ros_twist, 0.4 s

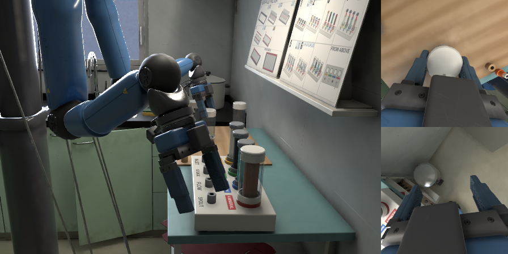R 377 -486 202, 34 -32 -88, -68 -73 0, 94. L 490 375 128, 30 -23 -93, -62 -79 0, 59. Base. Camera 310 -1028 486, 7 96 -28, 100 -7 2

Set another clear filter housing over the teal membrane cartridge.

right_twist: {linear: {x: 0.000, y: 0.000, z: 0.000}, angular: {x: 0.00, y: 0.00, z: 0.00}}
right_gripper: {position: 0.094}
left_twist: {linear: {x: 0.000, y: 0.000, z: 0.044}, angular: {x: 0.00, y: 0.00, z: 0.00}}
left_gripper: {position: 0.053}
cmd_vel: {linear: {x: 0.000, y: 0.000}, angular: {z: 0.000}}
